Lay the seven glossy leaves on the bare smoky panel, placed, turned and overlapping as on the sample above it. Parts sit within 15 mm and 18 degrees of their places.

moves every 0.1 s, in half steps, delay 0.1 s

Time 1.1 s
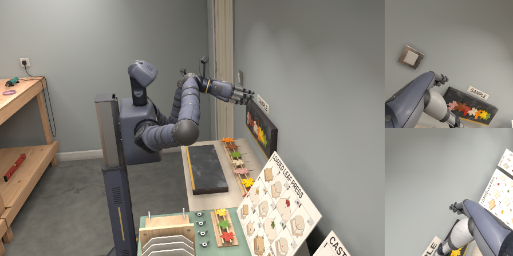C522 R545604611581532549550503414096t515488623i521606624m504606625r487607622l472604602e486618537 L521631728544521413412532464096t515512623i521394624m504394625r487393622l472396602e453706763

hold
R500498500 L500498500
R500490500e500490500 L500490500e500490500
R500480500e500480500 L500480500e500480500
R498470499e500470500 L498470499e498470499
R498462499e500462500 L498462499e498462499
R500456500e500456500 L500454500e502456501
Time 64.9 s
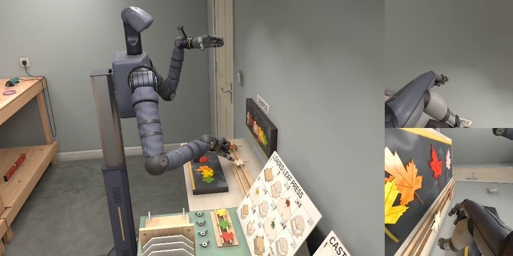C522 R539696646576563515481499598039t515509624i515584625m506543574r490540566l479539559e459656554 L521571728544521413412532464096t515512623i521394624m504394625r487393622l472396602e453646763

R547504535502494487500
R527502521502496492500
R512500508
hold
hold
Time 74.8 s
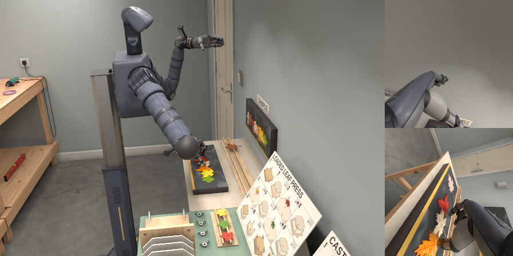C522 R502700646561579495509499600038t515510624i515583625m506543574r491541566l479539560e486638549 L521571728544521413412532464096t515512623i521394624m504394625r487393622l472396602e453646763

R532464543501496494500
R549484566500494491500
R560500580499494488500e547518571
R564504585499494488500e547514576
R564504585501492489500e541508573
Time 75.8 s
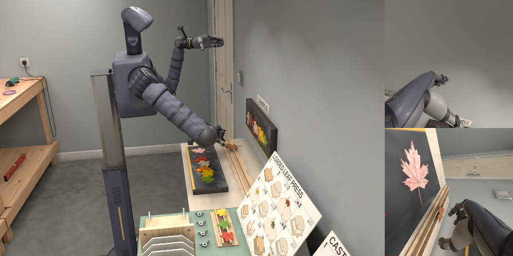C522 R534696687575566503497499600038t515510624i515583625m506543574r491541566l479539560e505642585 L521571728544521413412532464096t515512623i521394624m504394625r487393622l472396602e453646763

R555504573501494489500e518494570
R541504555502494492500
R526502536501496494500
R512498515
hold
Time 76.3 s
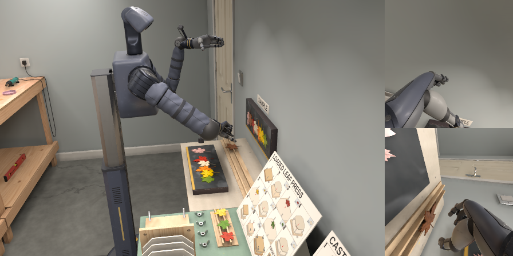C522 R545696701579561506493499600038t515510624i515583625m506543574r491541566l479539560e508641598 L521571728544521413412532464096t515512623i521394624m504394625r487393622l472396602e453646763

hold
hold
R502522496501500512500t500503500i500497500
R505542496500500522500i500496500m500500499r499500499l500500498
R505542496498500526500i500497500m501500500r500499500l500500499
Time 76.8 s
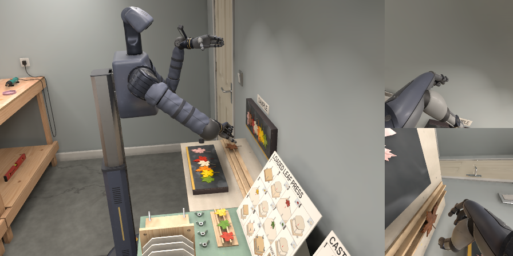C522 R545700700576565506493499600036t515511624i515582625m506543574r491541566l479539560e508641598 L521571728544521413412532464096t515512623i521394624m504394625r487393622l472396602e453646763

R503534499499500524500t501500500i500501500m500500501l500500501
R502524501499500515500t500499500m500500501l500500501
R498516499
R498508499
R496504498
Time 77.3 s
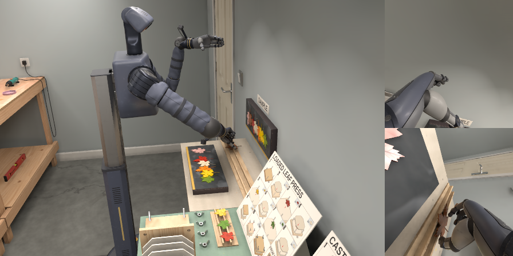C522 R545708700566575506493499600035t515512624i515582625m506543574r491540566l478539560e509640600 L521571728544521413412532464096t515512623i521394624m504394625r487393622l472396602e453646763

R494500499
R492500498
R489500499
R487500498
R485500499
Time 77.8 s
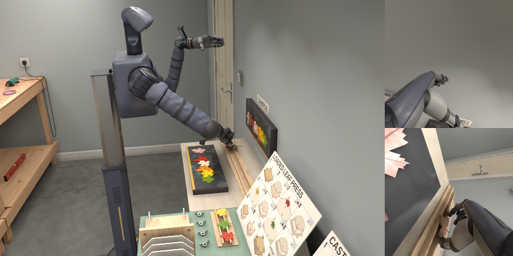C522 R543708700566575506493499600036t513512624i515582625m506543574r491540566l478539560e508640599 L521571728544521413412532464096t515512623i521394624m504394625r487393622l472396602e453646763

R485502499t502500500
R486502497t503500500
R487500498t502500500
R487498500t500500501
R488500501
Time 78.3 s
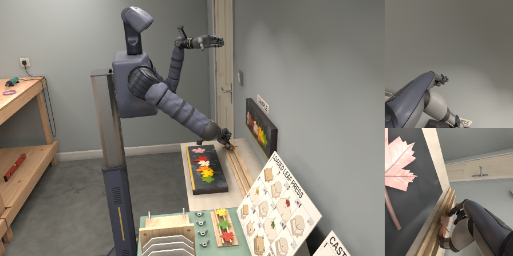C522 R539708699566575506493499600036t516512624i515582625m506543574r491540566l478539560e507642598 L521571728544521413412532464096t515512623i521394624m504394625r487393622l472396602e453646763

R496500500
R504500500
R504504500t500500499i500499500
R503506499t500502499i500497500m500500498r500500499l501500499
R500506500m500500497r500501498l501500498
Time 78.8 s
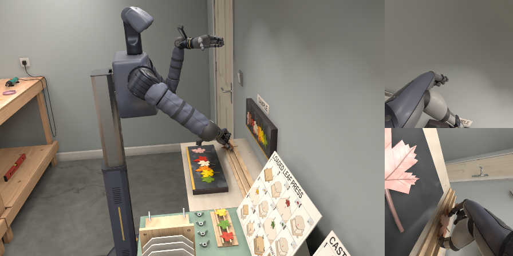C522 R539708699566575506493499600035t515512625i515581625m506543574r491540566l478539560e507642598 L521571728544521413412532464096t515512623i521394624m504394625r487393622l472396602e453646763

R500506500t500499500i500501500m500500501r500500501l501500500
Rt500499500m500500502l500500501
Rm500500502
hold
hold
R500500500t500505500i500495500
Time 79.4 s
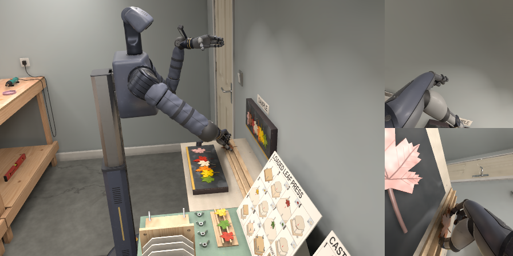C522 R539709700566575506493499600034t515513624i515580625m506543574r491540566l479539560e506643598 L521571728544521413412532464096t515512623i521394624m504394625r487393622l472396602e453646763

hold
Rt500505500i500495500
Rt500503500i500498500m500500499r499500499l500500499
Rm500500498r499501498l500500498
Rm500500497r500500497
Rl500500498
hold
R500496500m500500499r500501499e508490502
R500488500e512486499
R500478500e511486497
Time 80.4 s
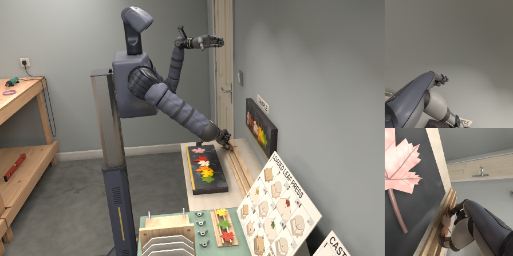C522 R539709700566575506493499600033t515514624i515580625m506543571r490540563l478539557e507641599 L521571728544521413412532464096t515512623i521394624m504394625r487393622l472396602e453646763

R500472500i500497500m500500499r500500499e510486494
R500466500t500502500i500496500
R500462500
R501470498t500503500
hold
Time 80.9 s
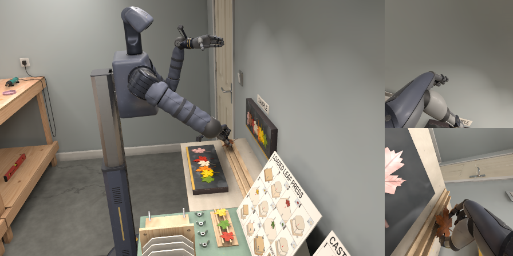C522 R539700700566575506493499600031t515515624i515578625m506544570r490541562l478539557e510637597 L521571728544521413412532464096t515512623i521394624m504394625r487393622l472396602e453646763

R500498500t500504500
hold
hold
R480488492500496504500
R458478481498494508500
R441480461497490514500
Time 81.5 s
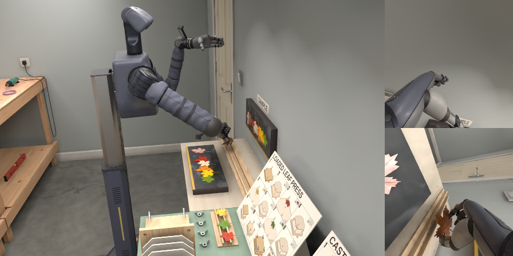C522 R536698698564576507491499600030t515516625i515578625m506543570r490541562l478539557e511636594 L521571728544521412412532464096t515512623i521394624m504394625r487393622l472396602e453646763

R427488445495486522500
R422492437493482526500e514460442
R422492437495482527500e512456446
R423496440495482527500e509460448
R426500444494484524500e505466455
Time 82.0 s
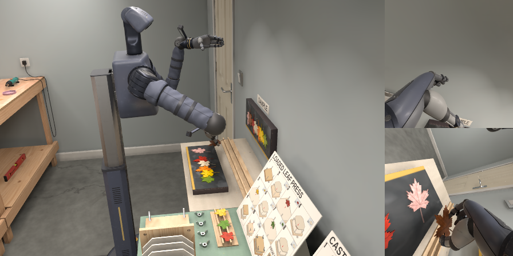C522 R515695683546588511477499597030t515516625i515578625m506543570r490541562l478539557e514627579 L521571728544521412412532464096t515512623i521394624m504394625r487393622l472396602e453646763

R441514454494488520500
R457528466497492514500
R474536480498494508500
R488534492
R498520499
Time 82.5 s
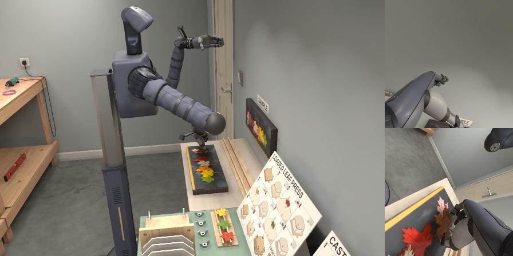C522 R502701674533594512468499595030t515516625i515578625m506543570r490541562l478539557e512626574 L521571728544521413412532464096t515512623i521394624m504394625r487393622l472396602e453646763

R500506500
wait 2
Rt500502500
Rt500501500i500499500
Rt500499500i500501500
Rt500498500i500502500
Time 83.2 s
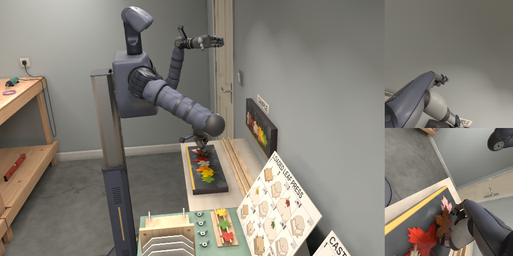C522 R502703674533594512468499595031t515515625i515579625m506543570r490541562l478539557e512627574 L521571728544521413412532464096t515512623i521394624m504394625r487393622l472396602e453646763

Rt500496500i500504500
Rt500495500i500505500
Rm500500502r500500502l500500501
Rm500500503l500500502
Rm500500503
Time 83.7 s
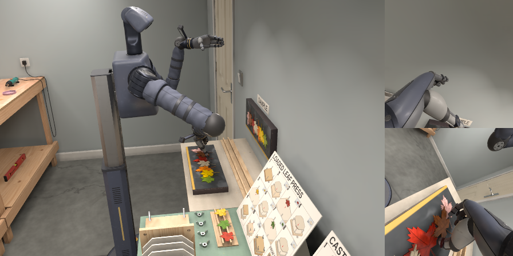C522 R502703674533594512468499595039t514510625i515584625m506543572r490540564l478539558e512627574 L521571728544521413412532464096t515512623i521394624m504394625r487393622l472396602e453646763

Rm500500502r500500502
R500496500l501500501
R500486500m500500501
R501474498
R502460492502502496500
R507450481502502492500
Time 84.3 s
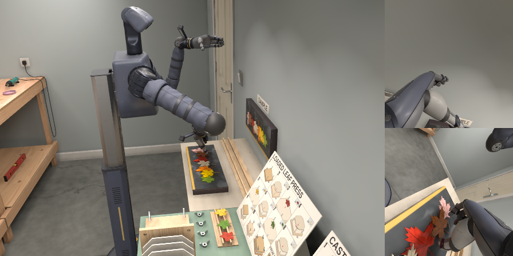C522 R503699674533593512468499595039t515509625i515584625m506543574r490540566l479539559e512624572 L521571728544521413412532464096t515512623i521394624m504394625r487393622l472396602e453646763

R517452457503502486500
R528458436507504479500
R533462427509506473500
R532466424507506472500
R534466425506506471500
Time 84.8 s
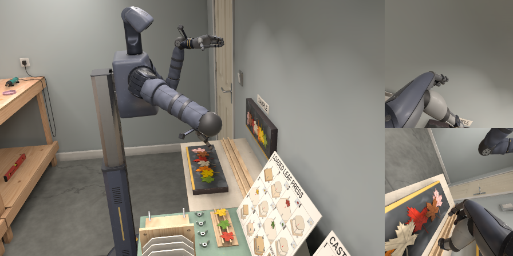C522 R509687661548586515471499596039t515509625i515584625m506543574r490540566l479539559e506620556 L521571728544521412412532464096t515512623i521394624m504394625r487393622l472396602e453646763

R536466426507506472500
R535466428507506472500e435470426
R532468429507506474500
R526474441505504478500
R520482456504502484500
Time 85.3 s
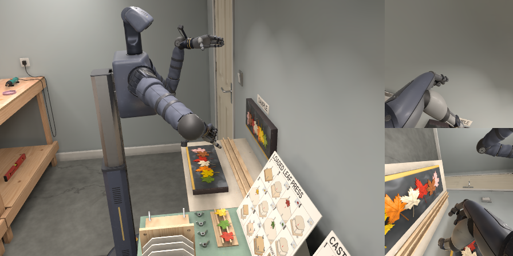C522 R520676639571569517477499597039t515509625i515584625m506543574r490540566l479539559e486612533 L521571728544521412412532464096t515512623i521394624m504394625r487393622l472396602e453646763

R511490479503502490500
R504498493
hold
hold
hold
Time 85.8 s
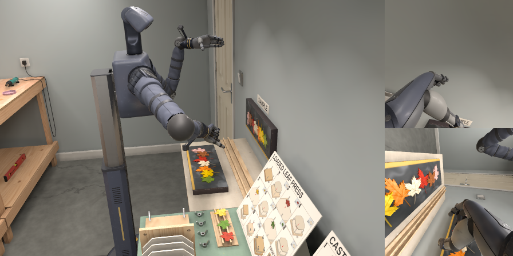C522 R522674635575564518478499598039t515509625i515584625m506543574r490540566l479539559e482611531 L521571728544521413412532464096t515512623i521394624m504394625r487393622l472396602e453646763

hold
hold
hold
hold
hold
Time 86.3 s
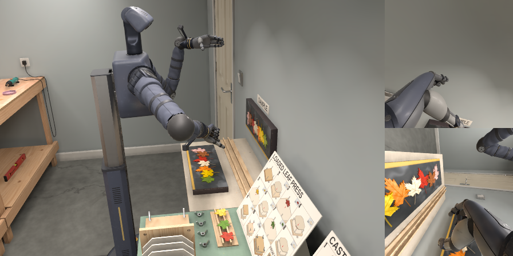C522 R522674635575564518478499598039t515509625i515584625m506543574r490540566l479539559e482611531 L521571728544521413412532464096t515512623i521394624m504394625r487393622l472396602e453646763

hold
hold
hold
hold
hold
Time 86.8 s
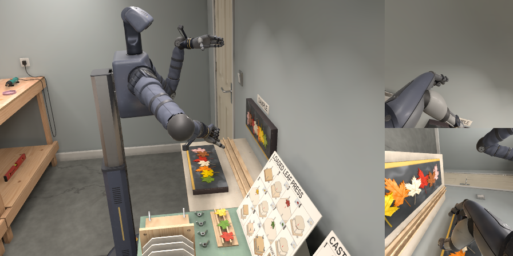C522 R522674635575564518478499598039t515509625i515584625m506543574r490540566l479539559e482611531 L521571728544521413412532464096t515512623i521394624m504394625r487393622l472396602e453646763

done
